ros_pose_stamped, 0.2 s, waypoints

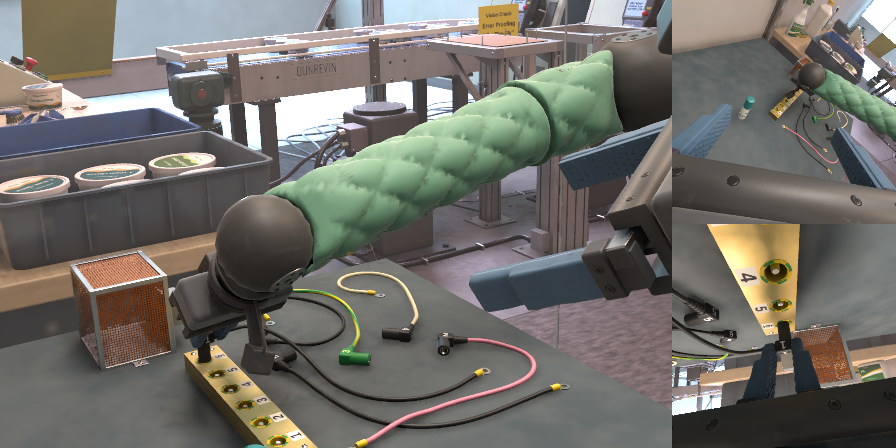R 1075 30 60, 50 -53 -68, 71 71 -2, 18. L 733 390 303, 77 -50 -39, -41 -86 30, 110. Camera 750 864 454, 20 -93 -30, -98 -19 -5
right_pose: {position: {x: 1.0752, y: 0.0299, z: 0.0603}, orientation: {x: 0.347, y: 0.849, z: -0.163, w: 0.364}}
right_gripper: {position: 0.0178}
left_pose: {position: {x: 0.7325, y: 0.3899, z: 0.3028}, orientation: {x: 0.828, y: -0.100, z: 0.495, w: 0.242}}
left_gripper: {position: 0.1100}

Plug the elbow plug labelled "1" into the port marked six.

right_pose: {position: {x: 1.0751, y: 0.0296, z: 0.0558}, orientation: {x: 0.347, y: 0.849, z: -0.163, w: 0.364}}
right_gripper: {position: 0.0003}
left_pose: {position: {x: 0.7324, y: 0.3896, z: 0.3028}, orientation: {x: 0.828, y: -0.100, z: 0.496, w: 0.241}}
